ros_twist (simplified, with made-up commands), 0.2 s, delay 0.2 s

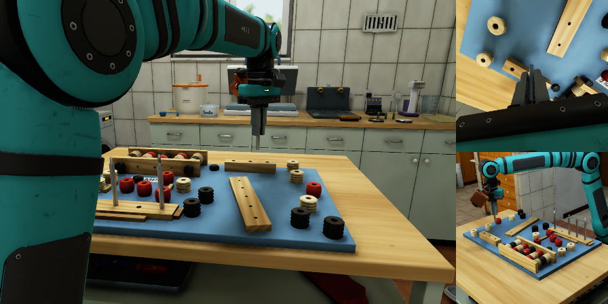R 722 -255 1032, 0 0 -100, -67 74 0, 9. Camera -37 -218 1180, 96 6 -26, 6 -100 0

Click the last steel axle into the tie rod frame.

twist: {linear: {x: -0.154, y: 0.181, z: -0.030}, angular: {x: 0.00, y: 0.00, z: 0.00}}
gripper: {position: 0.000}
